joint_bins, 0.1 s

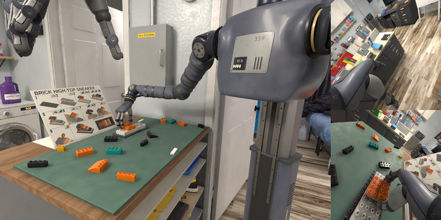R joints -20 45 53 67 82 -87 -78, 268 -650 58, 0 8 -100, 90 44 4, 60, tips 15 10 124, 24 84 125, 6 85 126, -10 42 59, -22 40 53. L joints 88 21 -65 91 54 -98 60, 607 53 398, 0 0 -100, -100 0 0, 96, tips 15 12 123, 21 -106 124, 4 -106 125, -13 -107 122, -28 -104 102. Torso joints 828. Base. Camera 651 353 371, -54 -82 -21, -84 54 2

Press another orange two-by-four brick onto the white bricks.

127 127 128 132 125 131 129 119 128 128 128 128 128 128 128 128 128 128 128 128 128 128 128 128 128 128 128 128 128 128 255 128 128 128 128 128 128 128 128 128 128 128 128 128 128 128 128 128 128 128
